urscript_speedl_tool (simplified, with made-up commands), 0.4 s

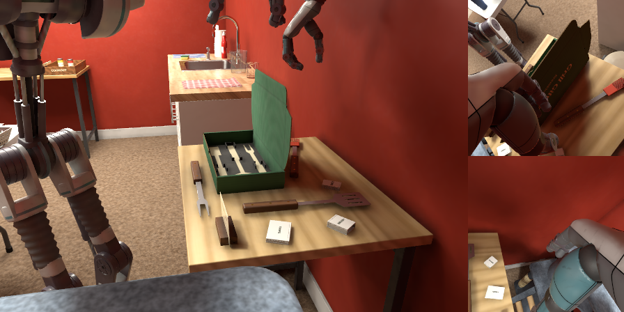R 19 8 720, 0 100 0, 85 0 -52, 119, tips 21 -14 152, 30 130 154, 6 130 155. L 233 145 1125, 36 92 -14, 91 -38 -17, 40, tips 21 -28 153, 30 -88 154, 6 -88 154. Base. Camera 502, 0 38 92, 100 1 0

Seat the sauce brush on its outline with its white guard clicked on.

right: speedl(in_tool([0.000, 0.000, 0.000, 0.00, 0.00, 0.00]), a=5)
right: rq_move(0)
right: set_thumb([0.000, 0.000, 0.000])
right: set_index([0.000, 0.000, 0.000])
right: set_middle([0.000, 0.000, 0.000])
left: speedl(in_tool([0.011, -0.063, 0.175, 0.19, -0.07, -0.04]), a=5)
left: rq_move(169)
left: set_thumb([0.000, 0.000, 0.000])
left: set_index([0.000, 0.000, 0.000])
left: set_middle([0.000, 0.000, 0.000])
set_base([0.000, 0.000, 0.000])
